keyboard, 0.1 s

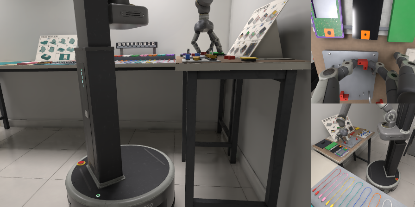R 294 17 1313, 3 100 0, 99 -3 -11, 30, tips 0 -29 176, 30 94 177, 0 24 178, -30 95 176. Base. Camera 909, -1 26 97, 100 2 0

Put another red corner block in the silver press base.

> r6 z10 index 0 9 -5 middle 0 2 0 ring 0 8 -4
